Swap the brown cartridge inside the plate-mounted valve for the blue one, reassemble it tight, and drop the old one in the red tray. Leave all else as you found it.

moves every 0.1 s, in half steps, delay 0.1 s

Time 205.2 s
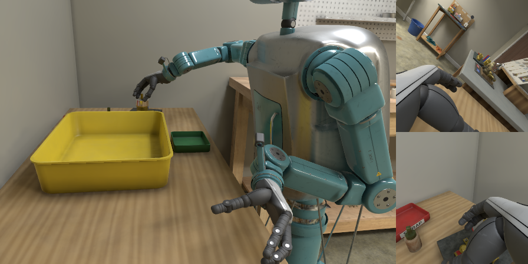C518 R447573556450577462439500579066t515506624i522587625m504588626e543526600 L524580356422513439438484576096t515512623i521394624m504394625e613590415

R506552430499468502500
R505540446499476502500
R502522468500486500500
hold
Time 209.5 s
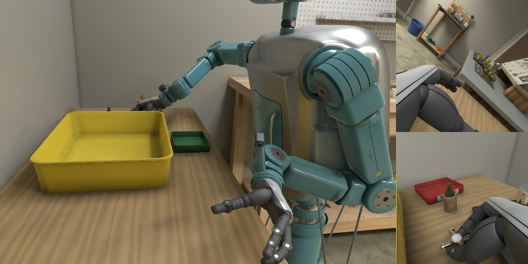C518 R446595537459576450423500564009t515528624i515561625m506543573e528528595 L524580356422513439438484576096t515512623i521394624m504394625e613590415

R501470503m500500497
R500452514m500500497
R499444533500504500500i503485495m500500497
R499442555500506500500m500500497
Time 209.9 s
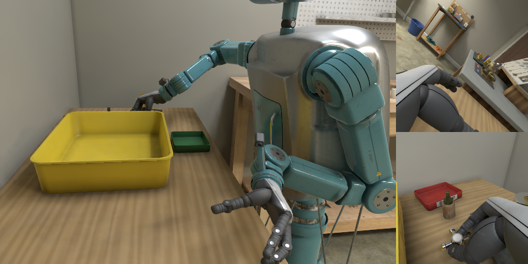C518 R446586541458576451424500565008t515530624i515561625m507544569e533527597 L524580356422513439438484576096t515512623i521394624m504394625e613590415

R500444572500508500500
R499444584500510500500m500500497e567502511
R500444587500512500500e562506508
R501446585500510500500t502514496m500500497e553508507
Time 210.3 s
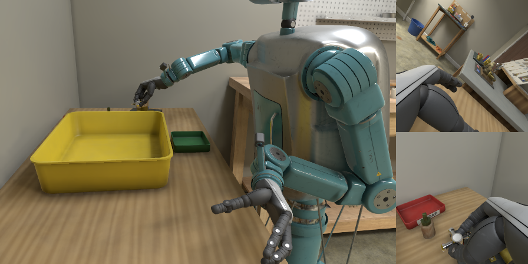C518 R445576555456576453428500569008t515530624i517562625m507544566e543526600 L524580356422513439438484576096t515512623i521394624m504394625e613590415

R500450587500510500500e544506503
R499462584500510500500
R498478571502510501500m500501498
R500492550
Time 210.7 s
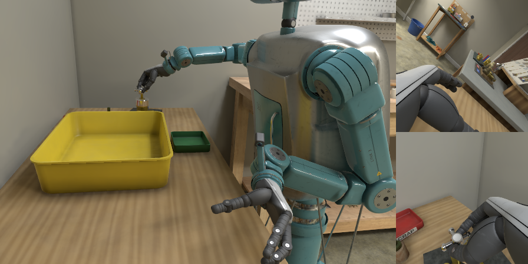C518 R445566573452576457433500574008t515530624i517562625m507544564e553528601 L524580356422513439438483576096t515512623i521394624m504394625e613590415

R501498524500504500500
R500500507
hold
hold
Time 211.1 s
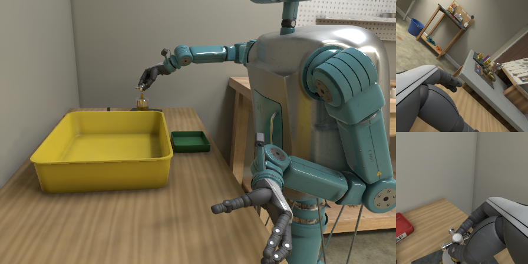C518 R445566578451576458435500576008t515530624i517562625m507545563e555528601 L524580356422513439438484576096t515512623i521394624m504394625e613590415

R500500500
hold
R500508500501506498500t503514496
R501516498501514498500
R501520498501512498500
R501522498
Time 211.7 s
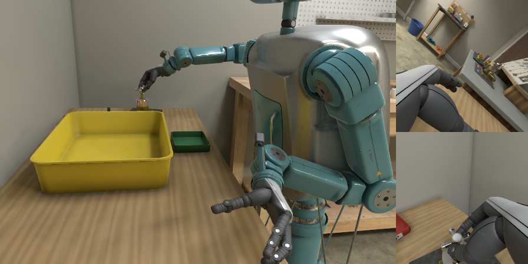C518 R445568578449577461440500580008t516530624i517561625m507545563e554527601 L524580356422513439438484576096t515512623i521394624m504394625e613590415

R500522500
R500522500
hold
R501504498
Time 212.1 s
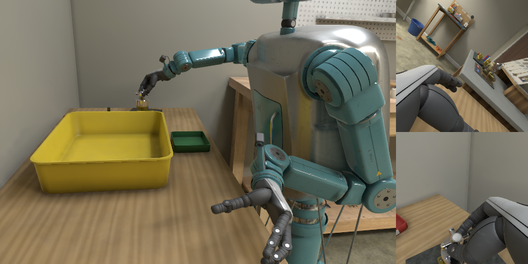C518 R445573578449577462440500580008t516530624i517561625m507545563e553527601 L524580356422513439438484576096t515512623i521394624m504394625e613590415

hold
hold
R500500500t501508498i500491497
Rt500501500i500499500
R500498500t500499500i500501500
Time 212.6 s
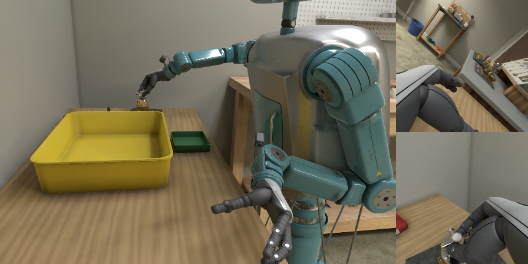C518 R445573578449577462440500580008t516530624i516562625m507545563e553527601 L524580356422513439438484576096t515512623i521394624m504394625e613590415

R500494500t500498500i501501500
R500474500t500498500i500502500
R499454497t500498500i500502500
R496448492t500493500i500509500m500499504
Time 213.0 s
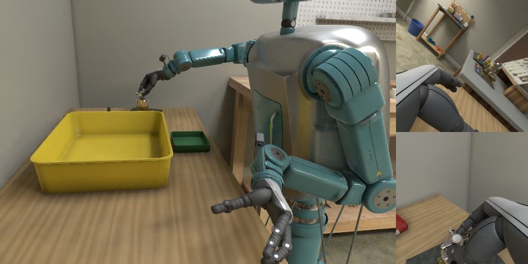C518 R445570578449577462440500580012t516527624i517564626m507545563e553527601 L524580356422513439438484576096t515512623i521394624m504394625e613590415

R488456482t500487500i500513500m500498507
R473484458499502502500t500490500i499511500m500498507
R459512436m500500506
R449530422499502502500m500501505
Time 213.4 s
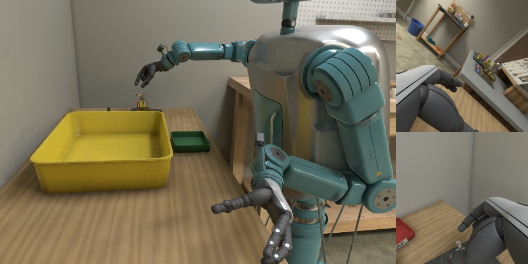C518 R443562573449577462441500581027t516517624i516576626m507543569e550526600 L524580356422513439438484576096t515512623i521394624m504394625e613590415

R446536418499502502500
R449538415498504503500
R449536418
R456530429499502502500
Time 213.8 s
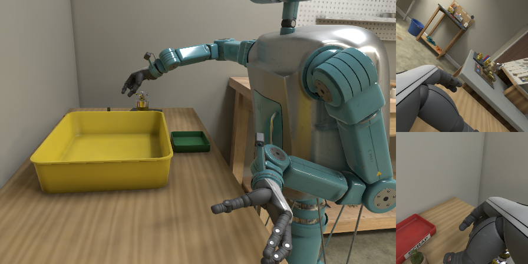C518 R432569556447576462442500582030t516515624i515578626m507544573e530524596 L524580356422513439438484576096t515512623i521394624m504394625e613590415

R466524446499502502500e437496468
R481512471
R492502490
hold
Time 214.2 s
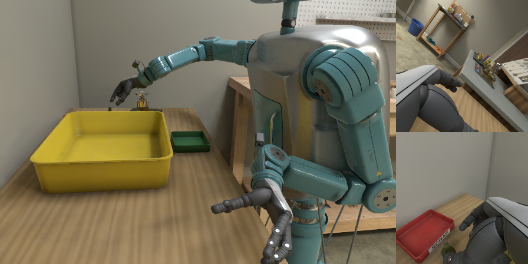C518 R424574545445575462444500583030t516515624i515578626m507544574e517524590 L524580356422513439438483576096t515512623i521394624m504394625e613590415

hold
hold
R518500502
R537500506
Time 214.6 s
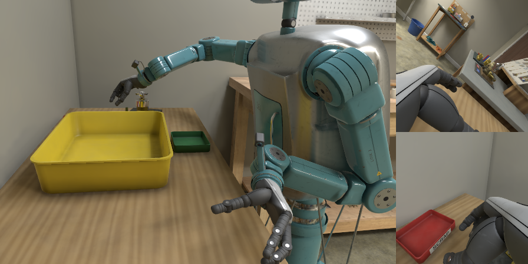C518 R424574545445575462444500583030t516515624i515578626m507544574e517524590 L524580356422513439438484576096t515512623i521394624m504394625e613590415

R557500509
R566500513
R561500510
R548500508
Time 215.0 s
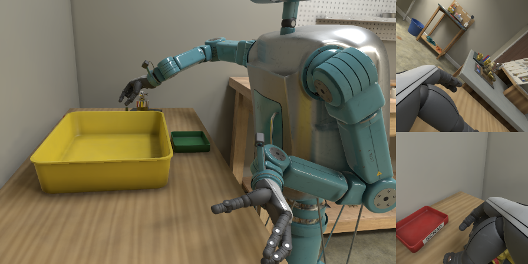C518 R435574546445575462444500583030t516515624i515578626m507544574e525525594 L524580356422513439438484576096t515512623i521394624m504394625e613590415

R527500503500500500500
hold
R500500500
hold
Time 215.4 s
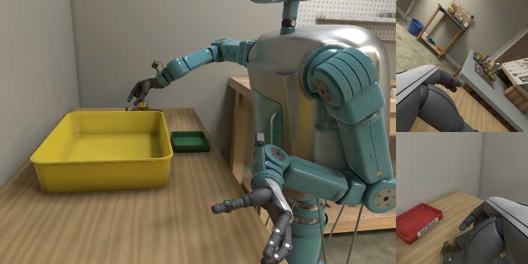C518 R441574547445575463444500583030t516515624i515578626m507544574e531525596 L524580356422513439438484576096t515512623i521394624m504394625e613590415

R497502498
R483516489
R471532483
R474550485
R487558491
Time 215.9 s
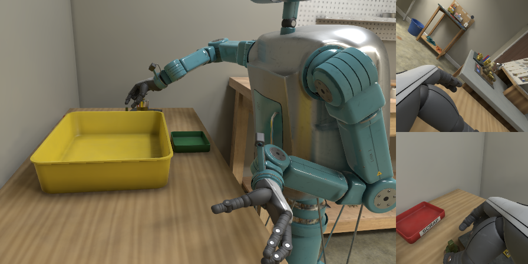C518 R438577545445575463444500583030t516515624i515578626m507544574e526525595 L524580356422513439438484576096t515512623i521394624m504394625e613590415

R498554496
R500542500
R500522500
hold
